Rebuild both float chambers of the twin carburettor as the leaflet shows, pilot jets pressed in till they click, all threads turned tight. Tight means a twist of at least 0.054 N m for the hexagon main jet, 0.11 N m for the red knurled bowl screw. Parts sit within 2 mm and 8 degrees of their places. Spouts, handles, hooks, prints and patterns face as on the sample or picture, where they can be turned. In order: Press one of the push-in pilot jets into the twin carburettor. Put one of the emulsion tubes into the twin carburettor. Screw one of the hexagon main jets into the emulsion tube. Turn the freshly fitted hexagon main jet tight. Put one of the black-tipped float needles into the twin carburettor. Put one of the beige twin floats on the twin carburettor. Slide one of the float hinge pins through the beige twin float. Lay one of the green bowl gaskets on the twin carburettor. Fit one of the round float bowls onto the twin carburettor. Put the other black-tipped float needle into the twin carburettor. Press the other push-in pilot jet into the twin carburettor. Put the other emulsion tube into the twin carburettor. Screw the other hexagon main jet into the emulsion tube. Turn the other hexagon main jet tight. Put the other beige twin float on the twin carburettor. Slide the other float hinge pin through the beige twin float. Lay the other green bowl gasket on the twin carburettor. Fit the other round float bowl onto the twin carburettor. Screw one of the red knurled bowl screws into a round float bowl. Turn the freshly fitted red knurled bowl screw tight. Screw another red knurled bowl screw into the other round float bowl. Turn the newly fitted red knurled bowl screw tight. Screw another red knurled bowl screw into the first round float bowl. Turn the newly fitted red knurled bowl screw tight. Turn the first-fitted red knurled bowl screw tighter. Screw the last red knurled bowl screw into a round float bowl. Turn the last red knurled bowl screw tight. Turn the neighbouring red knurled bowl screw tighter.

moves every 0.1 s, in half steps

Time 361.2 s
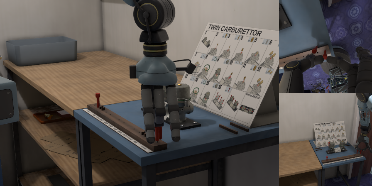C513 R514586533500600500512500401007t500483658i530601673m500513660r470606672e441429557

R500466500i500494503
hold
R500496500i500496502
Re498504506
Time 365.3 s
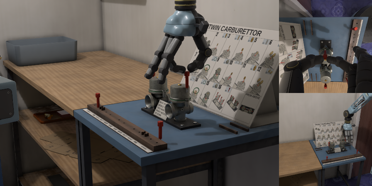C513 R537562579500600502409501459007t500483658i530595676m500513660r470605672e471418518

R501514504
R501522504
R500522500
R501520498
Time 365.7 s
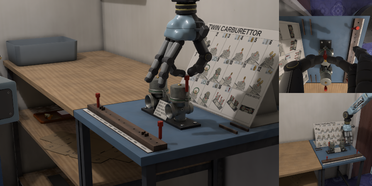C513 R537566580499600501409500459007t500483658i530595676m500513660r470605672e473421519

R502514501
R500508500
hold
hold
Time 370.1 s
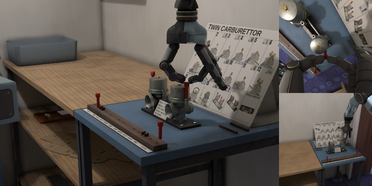C513 R538571578499600500595501470006t500484658i530595676m500514661r470606672e445433559

R496500501500602500500
R497500501499600502500
R497500501499598502500e473534539
R497500501499598502500t500508495m500485492
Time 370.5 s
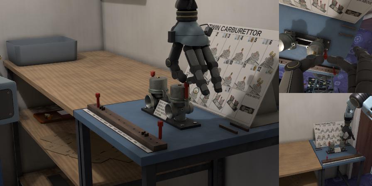C513 R538571578499600500554501416006t500484658i530595676m500514661r470606672e440439566

R497500501500598500500
R498500499500598500500e474534534
R498500499498596499500
R498500499497596501500
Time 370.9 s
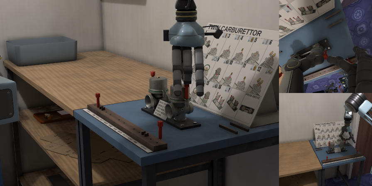C513 R538571578500600500489500401006t500484659i530595676m500514661r470606672e435446573

R498500499499598502500e480538529
R498500499500584500500
R498500499500548500500
R498500499500516500500
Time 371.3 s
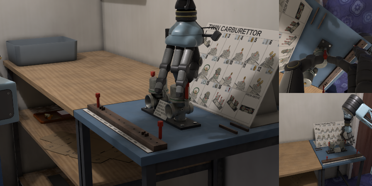C513 R538571578499600500445500417006t500484659i530595676m500513661r470606672e432452578

hold
hold
R498498499500496500500t500505497m500491495r500501499
R498496499500488500500t500501499m500498499r500501500
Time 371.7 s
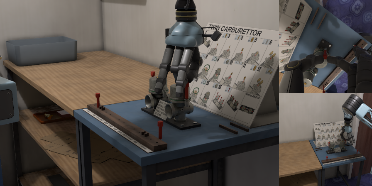C513 R538570578500600500446500416006t500484659i530595676m500513661r470604673e432452578

R498494499500456500500t500499500m500501500r500501500
R498492499500424500500e513470479
R501494498500404500500t500498500m500502500e517466474
R501498498500400500500t500497500i500507497m500503500r500504497
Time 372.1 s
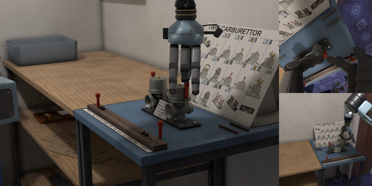C513 R537570578499600500494500400009t500482659i530595676m500515661r470605672e434447574

R500500500500402500500i500517491m500503499r500508495
R503498499500402500500i500521487r500514490e521464467
R502498501500402500500t500500499i500518487r500512492
R500500500500402500500i500512491r500507495
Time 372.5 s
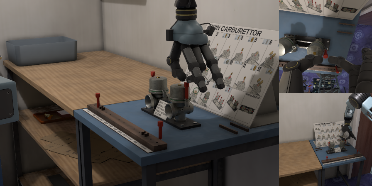C513 R537570578499600500559500419013t500481658i530617663m500517660r470616665e439440568

R500498500502400501500i500509493r500506495e522468463
R500500500502398501500i500506495r500508493
R500500500500398500500
R500500500501398498500
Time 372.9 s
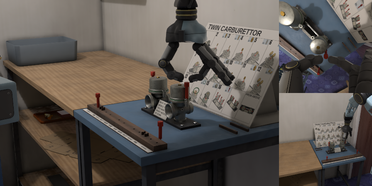C513 R537570579499600500595501469013t500481658i530623659m500517660r470623659e444434560

R498498499501398498500i500503497e524474464
R500498500500398500500
R500500500500398500500
R503500499500398500500
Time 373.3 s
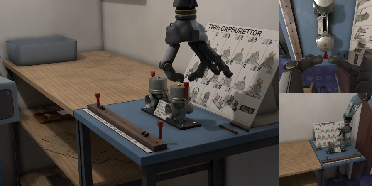C513 R537569579500600500588500547013t500481658i530622660m500517660r470624657e449429552

R501500498500398500500e529482463
R500500500500396500500
R498500499500394500500
R501500498500394500500e529486463
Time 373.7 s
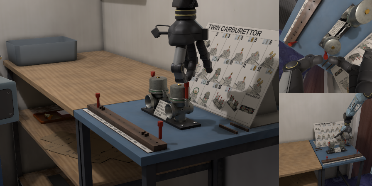C513 R537570579500600500543500590013t500481658i530622660m500517660r470624657e455425544

R500498500500394500500
R499500502500394500500
R500500500500394500500
R501500498500394500500e529494463
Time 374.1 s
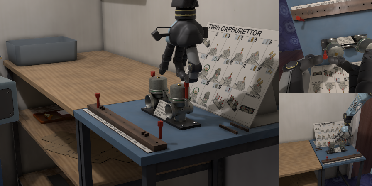C513 R537569579500600500462500592013t500481658i530622660m500517660r470624657e461423537

R500500500499394502500
R500500500499394502500
R503500499500394500500
R500504500502394501500e528498465
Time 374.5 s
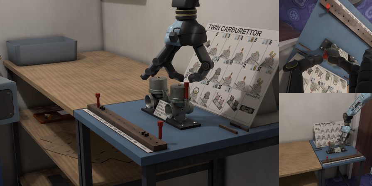C513 R537569579500600500409500542013t500481658i530622660m500517660r470624657e467422529

R498508499500394500500
R500508500500412500500
R500504500500450500500
hold
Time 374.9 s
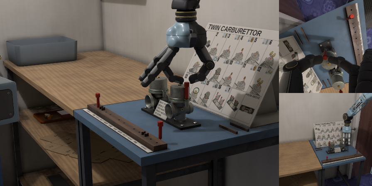C513 R537571579499600500400499493013t500481658i530622660m500517660r470624657e472422524

hold
hold
R501500498500504500500t500501500i500503497m500498500
R501500498500508500500t500505500m500495500
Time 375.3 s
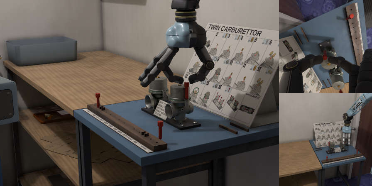C513 R537571579499600500400499495012t500481658i530622660m500516660r470624657e472422524

R500500500500520500500m500495500
R500500500500536500500t500501500i500503497m500495500
R498500499500566500500m500499499
R498500499500592500500t500506496i500501499m500489494r500497503e472500535
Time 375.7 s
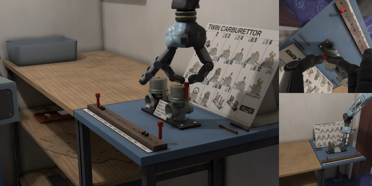C513 R537571579499600500404499528007t500482658i530621660m500513660r470624657e470422526

R500500500500606500500i500499501m500490494r500493506
R500500500500608500500t500508496i500498501m500489494r500493506
R501500498500608500500i500498501m500488494
R501500498500608500500t500509495i500498501m500487493r500495503e468506540
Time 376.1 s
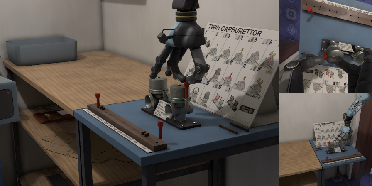C513 R537571579499600500441499581007t500483658i530618663m500513660r470618663e464423534

R499502497500608500500i500493505r500496503
R499502497500608500500i500492505m500486492r500495504
R499502497500608500500t500510494i500492505m500485491r500494504
R499502497500606500500i500495503m500484491r500496503e467514544
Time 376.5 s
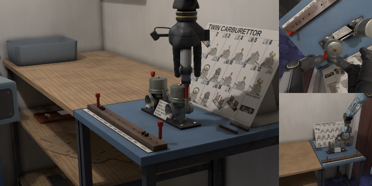C513 R537571579499600500512500599007t500483658i530610668m500514661r470612667e459424541

R499502497500606500500
R497502497500606500500t500511493i500497502m500482489r500497501
R497502497499606502500r500498501
R497502497497604501500i500497502m500481489r500497501e469522543
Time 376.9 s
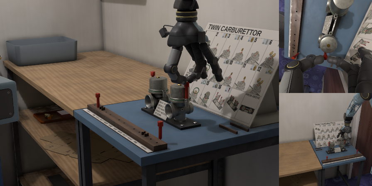C513 R538571579499600501582500558007t500484658i530607670m500514661r470608669e452427549

R497502497497604501500t500512493m500480488r500496502
R497502497498602499500
R497502497500602500500t500512492i500498502m500478487r500497502e468524540
R497502497500602500500
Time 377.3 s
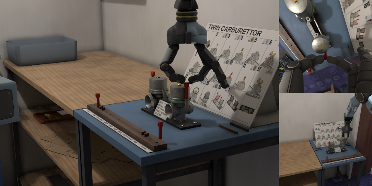C513 R538571579499600501599501490007t500484659i530605672m500514661r470604671e447432557

R497502497499604502500t500513491i500497502m500477485r500497502
R497502497499602502500e472530541
R497502497499600502500t500514490i500499500m500476484r500497502
R494502498498598499500i500499500m500475484r500497501
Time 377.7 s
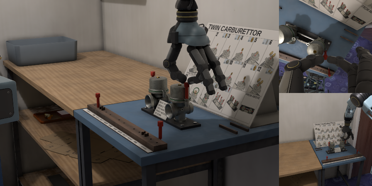C513 R538571578499600501569501427007t500484659i530602673m500514661r470601673e441438565

R496502499497598501500t500515489i500498501m500475483r500497501e471534537
R496502499497598501500i500496502m500474482
R496502499499598502500t500516489i500496502r500498501
R496502499500596500500e475536532
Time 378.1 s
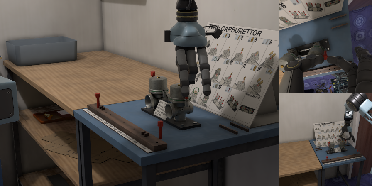C513 R538571578499600500507500400007t500484659i530598675m500514661r470598674e437445572

R496502499500594500500t500517488i500497501m500472481r500498501
R496502499500594500500
R496502499499586502500i500498501r500498501e483536528
R496502499499556502500
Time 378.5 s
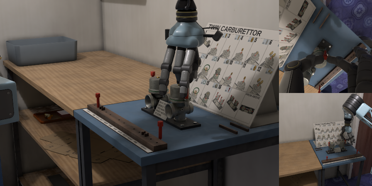C513 R538571578500600501453501412006t500484659i530596676m500514661r470597675e433451577

hold
hold
Rt500516489i500499500m500474482r500499501
R498502499498496499500t500508495m500486492
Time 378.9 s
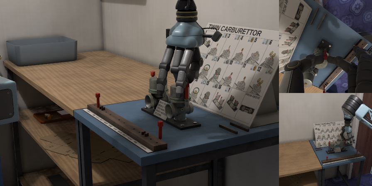C513 R538571578499600501444500417006t500484659i530595676m500514661r470596676e432453579

R496500499498486499500t500499500i500501500m500499500r500501500
R496498499500456500500i500501500m500501500r500500499
R497496501499424502500t500499500
R500494500500404500500t500498500m500502500e520462471
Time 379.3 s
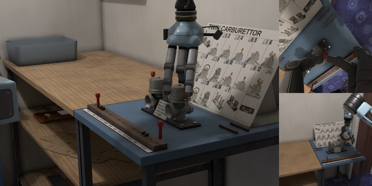C513 R537570578499600500468500405008t500483659i530596676m500514661r470595676e433449576

R501498498500400500500t500497500i500507497m500503500r500508497
R498498499500400500500i500517490r500518491
R501498498500402500500t500499499i500520487m500502499r500517490e521466467
R502498501500402500500i500519487r500516489
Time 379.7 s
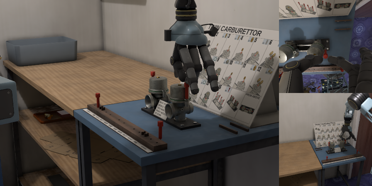C513 R537570578499600500537500407013t500480659i530610668m500517661r470610669e437442570

R500500500500402500500i500513490r500513490
R500500500502400501500i500508494r500510492e524468466
R501500498502398501500i500504496r500506495
R500500500500398500500
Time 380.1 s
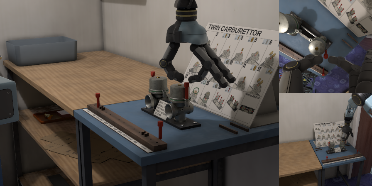C513 R537570578499600500588501452013t500481658i530624657m500517660r470623659e442436563

R500498500500398500500r500502498
R500498500500398500500i500505496r500501499e525472462
R500498500500398500500i500505496
R500500500500398500500
